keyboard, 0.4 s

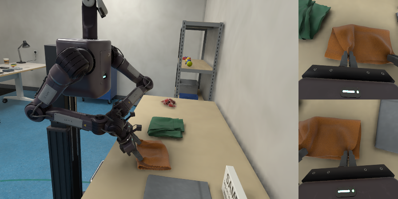R -11 577 886, 57 82 12, 21 0 -98, 4. L -24 571 1035, 70 71 5, 6 0 -100, 6. Base. Camera 1417, 2 29 96, 100 -6 0

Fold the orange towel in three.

R> x1 L> a1 r6 w2 x2
